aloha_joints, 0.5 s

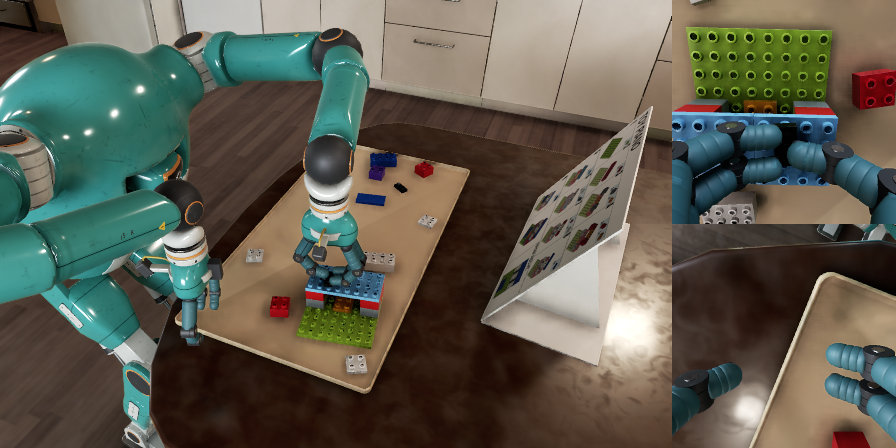R joints 123 82 -91 138 93 -76 -32, 375 -192 42, 1 -1 -100, -41 91 -1, 55, tips 0 -37 135, 12 35 136, -12 35 136. L joints 132 34 -90 81 -76 81 -96, 531 -39 72, 0 0 -100, -98 -19 0, 3, tips 0 11 130, 12 -10 131, -12 -9 130. Torso joints 325. Base. Camera 832 -648 722, -34 71 -62, 90 43 0
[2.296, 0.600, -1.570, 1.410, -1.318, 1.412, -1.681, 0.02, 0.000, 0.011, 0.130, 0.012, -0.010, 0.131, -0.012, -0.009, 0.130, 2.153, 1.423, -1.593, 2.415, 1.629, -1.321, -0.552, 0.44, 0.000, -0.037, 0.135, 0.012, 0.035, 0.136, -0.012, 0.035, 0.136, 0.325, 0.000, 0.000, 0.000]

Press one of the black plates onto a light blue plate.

[2.276, 0.593, -1.568, 1.399, -1.326, 1.406, -1.742, 0.00, 0.000, 0.009, 0.129, 0.012, -0.007, 0.129, -0.012, -0.007, 0.129, 2.153, 1.423, -1.593, 2.414, 1.629, -1.321, -0.552, 0.23, 0.000, -0.025, 0.130, 0.012, 0.020, 0.131, -0.012, 0.020, 0.131, 0.325, 0.000, 0.000, 0.000]
